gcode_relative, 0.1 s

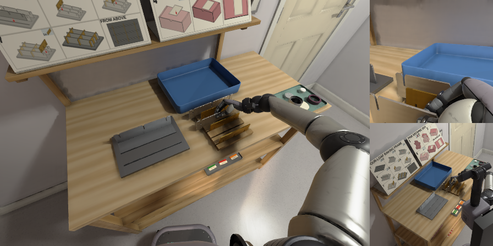R 562 -176 55, -28 71 -64, 92 40 4, 0, tips 13 35 104, 16 45 105, 4 44 105, -11 44 103. Base. Head -4 53. Camera 126 -7 588, 60 -4 -80, -7 -100 0

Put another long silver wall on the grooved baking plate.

G91 G1 X-0.7 Y0.1 Z3.9 A0.4 B-2.0 C0.5 S0.0
